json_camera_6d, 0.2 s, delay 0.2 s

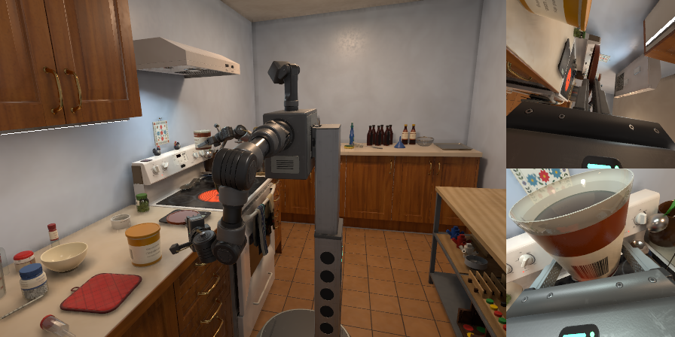R -322 -161 2037, -78 29 56, 51 -22 83, 106. L -229 194 1079, -46 -18 87, -5 -97 -23, 8. Base. Camera 1495, -4 -97 -22
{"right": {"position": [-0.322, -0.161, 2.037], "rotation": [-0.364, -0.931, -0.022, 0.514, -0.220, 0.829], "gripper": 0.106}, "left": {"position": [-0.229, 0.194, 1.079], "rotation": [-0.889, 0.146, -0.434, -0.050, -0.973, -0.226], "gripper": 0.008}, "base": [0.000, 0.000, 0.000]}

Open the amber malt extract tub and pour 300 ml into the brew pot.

{"right": {"position": [-0.263, -0.219, 2.139], "rotation": [-0.315, -0.949, 0.020, 0.661, -0.204, 0.722], "gripper": 0.097}, "left": {"position": [-0.228, 0.195, 1.078], "rotation": [-0.889, 0.146, -0.434, -0.048, -0.973, -0.228], "gripper": 0.000}, "base": [0.000, 0.000, 0.000]}
